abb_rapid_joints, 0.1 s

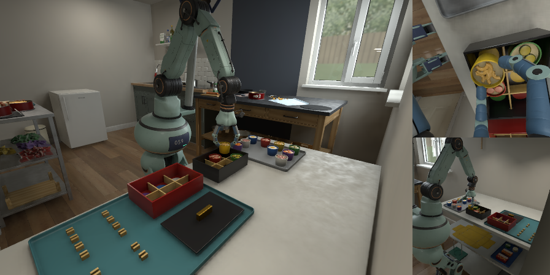R joints 1 21 123 5 33 38, 362 8 878, -9 5 -99, 72 -69 -10, 107, tips 0 -111 126, 31 19 148, -31 18 148. Torso joints 263. Base. Camera 882 -679 1194, -64 69 -33, 73 68 0
MoveAbsJ [0.7,20.8,122.7,5.5,33.2,38.1], vmax, fine, tool0;
g_MoveTo 106.6;
Set_thumb [0.0,-111.4,126.5];
Set_index [31.3,18.5,147.6];
Set_middle [-31.2,18.2,147.7];
Set_torso [263.3];
Set_base [0.0,0.0,0.0];

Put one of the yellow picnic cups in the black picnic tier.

MoveAbsJ [0.7,23.1,122.8,5.9,30.8,37.6], vmax, fine, tool0;
g_MoveTo 91.3;
Set_thumb [0.0,-111.5,126.4];
Set_index [21.5,17.7,145.6];
Set_middle [-21.7,17.3,146.0];
Set_base [0.0,-0.2,0.0];
